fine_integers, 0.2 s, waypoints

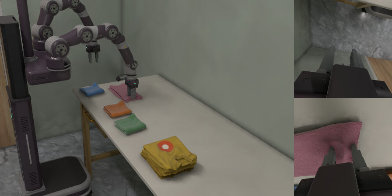R 529 -125 799, 1 0 -100, 3 -100 0, 40. L 431 324 921, 0 0 -100, -100 -2 0, 40. Base. Camera -290 -1797 1648, 44 79 -42, 88 -48 3
52864,-12511,79866,31398,415,149,3999,43108,32354,92063,22407,-22000,1,3979,0,0,0

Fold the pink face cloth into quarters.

52760,-12157,79419,31404,407,107,3420,43128,32366,92071,22407,-21997,0,3979,3,5,2
